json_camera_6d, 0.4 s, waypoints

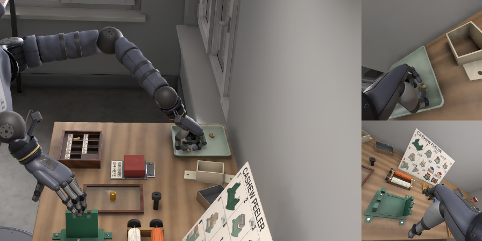R -288 192 1426, -6 86 50, 97 17 -17, 96, tips 15 -12 123, 21 106 124, 4 106 125, -13 107 122, -28 104 102. L 26 104 2035, -16 87 48, -95 -1 -31, 11, tips 17 -28 106, 17 -66 108, 6 -43 74, -10 -40 66, -22 -39 60. Base. Camera 1121, 6 -86 -51
{"right": {"position": [-0.288, 0.192, 1.426], "rotation": [0.227, -0.480, 0.847, 0.972, 0.167, -0.166], "gripper": 0.096, "thumb": [0.015, -0.012, 0.123], "index": [0.021, 0.106, 0.124], "middle": [0.004, 0.106, 0.125], "ring": [-0.013, 0.107, 0.122], "little": [-0.028, 0.104, 0.102]}, "left": {"position": [0.026, 0.104, 2.035], "rotation": [0.265, 0.501, -0.824, -0.951, -0.006, -0.310], "gripper": 0.011, "thumb": [0.017, -0.028, 0.106], "index": [0.017, -0.066, 0.108], "middle": [0.006, -0.043, 0.074], "ring": [-0.010, -0.040, 0.066], "little": [-0.022, -0.039, 0.060]}, "base": [0.000, 0.000, 0.000]}

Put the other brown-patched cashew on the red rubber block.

{"right": {"position": [-0.288, 0.193, 1.427], "rotation": [0.227, -0.480, 0.847, 0.972, 0.168, -0.166], "gripper": 0.096, "thumb": [0.015, -0.012, 0.123], "index": [0.021, 0.106, 0.124], "middle": [0.004, 0.106, 0.125], "ring": [-0.013, 0.107, 0.122], "little": [-0.028, 0.104, 0.102]}, "left": {"position": [0.025, 0.105, 2.036], "rotation": [0.265, 0.504, -0.822, -0.955, 0.018, -0.297], "gripper": 0.004, "thumb": [0.017, -0.033, 0.106], "index": [0.017, -0.061, 0.107], "middle": [0.006, -0.043, 0.074], "ring": [-0.010, -0.040, 0.064], "little": [-0.021, -0.039, 0.059]}, "base": [0.000, 0.000, 0.000]}
